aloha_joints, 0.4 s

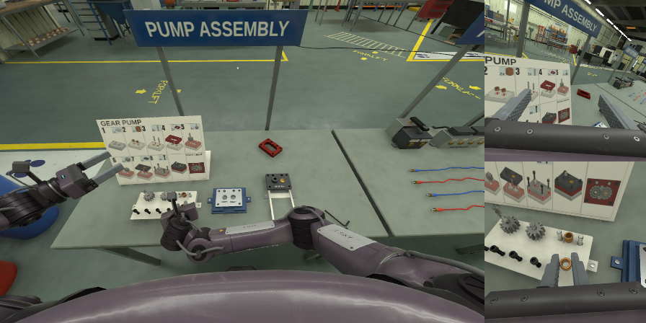R joints 38 -5 -99 85 34 -73 -130, 398 227 68, 69 26 -68, 35 -94 0, 19. L joints -23 38 47 105 -65 31 -131, 457 394 281, 75 -66 -7, -63 -74 24, 110. Torso joints 850. Base. Camera 129 3 674, 62 -3 -78, -4 -100 0
[-0.406, 0.669, 0.813, 1.826, -1.130, 0.539, -2.287, 1.00, 0.659, -0.083, -1.725, 1.490, 0.591, -1.282, -2.269, 0.17, 0.850, 0.000, 0.000, 0.000]

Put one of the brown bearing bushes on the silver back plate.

[-0.407, 0.669, 0.814, 1.825, -1.130, 0.540, -2.289, 1.00, 0.652, 0.231, -1.642, 1.801, 0.564, -1.253, -2.347, 0.00, 0.850, 0.000, 0.000, 0.000]
